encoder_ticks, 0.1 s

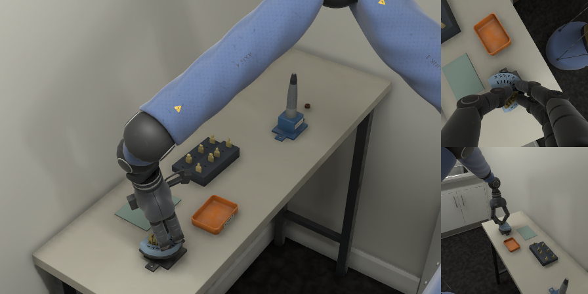R joints 129 -12 -122 95 -63 35 29, 670 193 86, 5 -23 -97, -94 32 -13, 5, tips 0 -15 176, 15 11 177, -15 14 178. Torso joints 571. Base. Camera -181 795 1126, 59 -52 -62, -67 -75 0
3511,1917,658,3127,1331,2442,2377,5,0,-15,176,15,11,177,-15,14,178,571,0,0,2048

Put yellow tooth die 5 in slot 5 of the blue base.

3510,1917,658,3128,1332,2441,2378,4,0,-15,176,15,11,177,-15,14,178,571,0,0,2048
